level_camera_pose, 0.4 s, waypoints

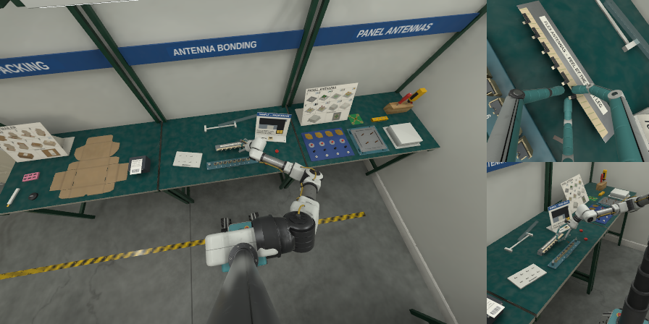R -14 1126 638, -37 84 40, 76 3 65, 16, tips 0 -14 199, 13 7 200, -12 7 199. Base. Camera 1161, 0 91 41, 100 0 0
R496782410463584540576503565016t500500500i500500500m500500500 B500500500

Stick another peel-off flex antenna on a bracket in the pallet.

R496781410464590525576513564014i497499500
